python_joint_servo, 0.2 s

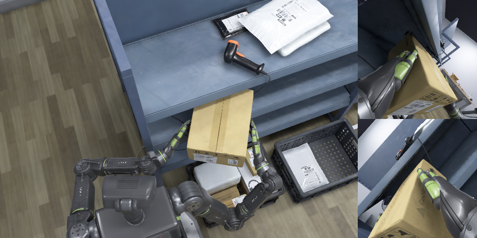R joints -21 28 101 120 -64 80 -128, 184 -495 794, 72 70 3, 69 -71 14, 30, tips 55 104 74, 27 144 96, 4 155 100, -18 145 97, -40 122 85. L joints 72 -8 -81 112 3 -40 153, 241 -327 785, -42 -91 0, -90 42 -9, 31, tips 56 -104 74, 27 -143 96, 4 -156 99, -18 -146 97, -40 -123 85. Torso joints 17. Camera -346 -106 2211, 45 -12 -89, -35 -94 -5
right.servo_j([-0.370, 0.487, 1.769, 2.091, -1.110, 1.401, -2.239])
right.gripper.move(0.030)
right.move_thumb(0.055, 0.104, 0.074)
right.move_index(0.027, 0.144, 0.096)
right.move_middle(0.004, 0.155, 0.100)
right.move_ring(-0.018, 0.145, 0.097)
right.move_little(-0.040, 0.122, 0.085)
left.servo_j([1.250, -0.138, -1.411, 1.955, 0.047, -0.703, 2.673])
left.gripper.move(0.031)
left.move_thumb(0.056, -0.104, 0.074)
left.move_index(0.027, -0.143, 0.096)
left.move_middle(0.004, -0.156, 0.099)
left.move_ring(-0.018, -0.146, 0.097)
left.move_little(-0.040, -0.123, 0.085)
torso.move(0.017)

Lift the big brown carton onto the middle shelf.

right.servo_j([-0.289, 0.627, 1.535, 1.973, -1.064, 1.403, -2.340])
right.gripper.move(0.015)
right.move_thumb(0.056, 0.104, 0.074)
right.move_index(0.030, 0.138, 0.102)
right.move_middle(0.013, 0.124, 0.124)
right.move_ring(-0.014, 0.136, 0.107)
left.servo_j([1.270, -0.162, -1.405, 1.859, 0.038, -0.615, 2.642])
left.gripper.move(0.016)
left.move_index(0.028, -0.138, 0.102)
left.move_middle(0.019, -0.124, 0.123)
left.move_ring(-0.017, -0.145, 0.098)
